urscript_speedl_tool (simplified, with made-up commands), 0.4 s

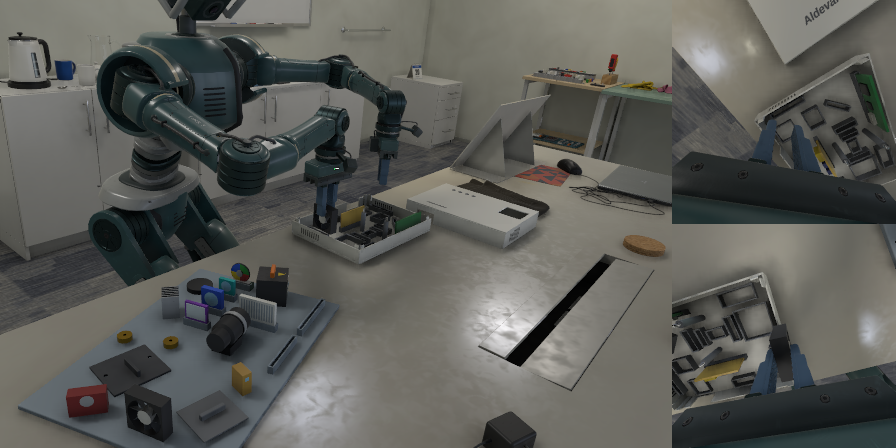R 12 471 1177, 0 100 1, -70 1 -71, 19. L 163 468 1426, 0 100 0, 6 0 -100, 22. Base. Camera 578, 3 40 92, 100 -7 0

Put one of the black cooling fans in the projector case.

right: speedl(in_tool([-0.105, -0.049, 0.011, -0.01, 0.00, -0.10]), a=5)
right: rq_move(220)
left: speedl(in_tool([0.000, 0.000, 0.000, 0.00, 0.00, 0.00]), a=5)
left: rq_move(203)
set_base([0.000, 0.000, 0.000])
